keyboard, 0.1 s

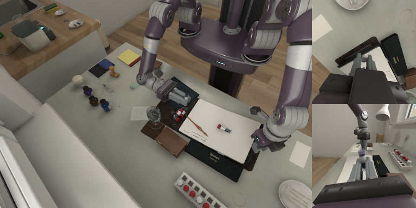R 43 612 441, 79 7 -61, -59 -16 -79, 15. L 292 679 249, -4 100 -1, -98 -4 -21, 19. Camera 768, -11 81 58, 99 14 0

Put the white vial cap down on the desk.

R> a2 r1 s2 i1 l1 x15 L> d12 f14 s12 e5 l1 x19
